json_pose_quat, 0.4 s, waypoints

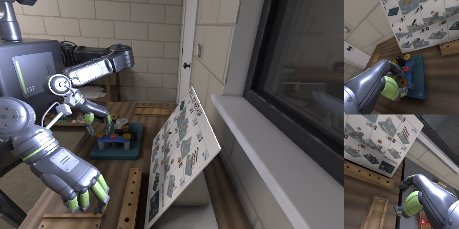R 504 -341 123, -1 0 -100, 100 0 -1, 50, tips 15 14 124, 24 79 125, 6 79 125, -10 41 66, -21 39 59. L 350 -35 93, 2 -1 -100, -70 -71 -1, 22, tips 14 -27 124, 23 -63 126, 6 -64 125, -10 -43 56, -22 -42 51. Base. Camera 730 -585 478, -17 89 -43, 98 21 6
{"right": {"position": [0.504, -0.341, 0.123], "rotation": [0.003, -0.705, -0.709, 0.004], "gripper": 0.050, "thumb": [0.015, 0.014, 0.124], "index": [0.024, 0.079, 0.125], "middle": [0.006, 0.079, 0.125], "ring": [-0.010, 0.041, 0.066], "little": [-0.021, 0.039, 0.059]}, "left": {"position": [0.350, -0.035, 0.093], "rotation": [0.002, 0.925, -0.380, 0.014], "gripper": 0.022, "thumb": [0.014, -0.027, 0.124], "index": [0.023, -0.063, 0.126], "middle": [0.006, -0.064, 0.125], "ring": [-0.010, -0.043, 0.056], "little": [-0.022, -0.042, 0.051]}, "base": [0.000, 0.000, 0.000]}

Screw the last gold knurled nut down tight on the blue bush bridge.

{"right": {"position": [0.504, -0.341, 0.122], "thumb": [0.015, 0.013, 0.124], "middle": [0.006, 0.080, 0.125], "ring": [-0.010, 0.040, 0.065]}, "left": {"position": [0.351, -0.036, 0.090], "rotation": [0.003, 0.880, -0.476, 0.013], "gripper": 0.007, "thumb": [0.016, -0.040, 0.120], "index": [0.023, -0.056, 0.123], "middle": [0.006, -0.058, 0.123], "ring": [-0.011, -0.043, 0.056]}, "base": [0.000, 0.000, -0.001]}
